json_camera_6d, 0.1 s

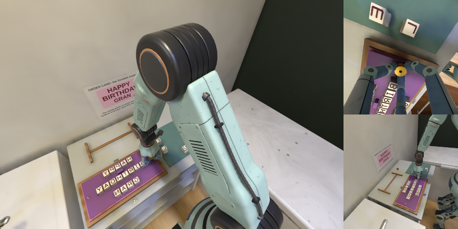R -103 218 721, 0 68 74, 43 66 -61, 20, tips 0 -17 146, 16 8 146, -15 10 145. Base. Camera 1544, 0 -68 -73
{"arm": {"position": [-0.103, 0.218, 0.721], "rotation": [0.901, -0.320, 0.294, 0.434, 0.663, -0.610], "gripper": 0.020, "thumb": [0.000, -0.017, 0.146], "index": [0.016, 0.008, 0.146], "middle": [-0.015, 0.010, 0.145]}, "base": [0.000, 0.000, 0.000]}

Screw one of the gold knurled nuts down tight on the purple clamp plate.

{"arm": {"position": [-0.104, 0.219, 0.722], "rotation": [0.998, 0.051, -0.041, -0.066, 0.735, -0.674], "gripper": 0.005, "thumb": [0.000, -0.002, 0.138], "index": [-0.004, -0.004, 0.134], "middle": [0.002, -0.003, 0.134]}, "base": [0.000, 0.000, 0.000]}
